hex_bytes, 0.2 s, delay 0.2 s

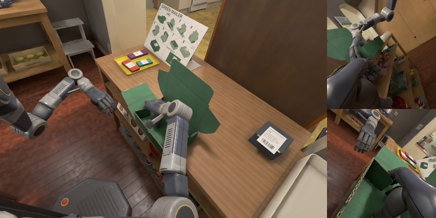R -14 601 436, -10 99 13, -59 -16 79, 96, tips 15 -9 124, 21 102 125, 4 102 126, -13 99 122, -28 107 101. L -256 669 505, 43 85 -31, -69 53 49, 59, tips 15 -11 124, 21 -84 125, 4 -86 125, -12 -85 122, -28 -87 109. Base. Camera 1485, 6 77 63, 100 -7 0

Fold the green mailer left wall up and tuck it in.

8007FA7A96747EC8073F780681E8087FE7E28107FE7F28058008008008008008007E17B271F7E78087FB5DB800800800800800800800800800800800800800800800800800800
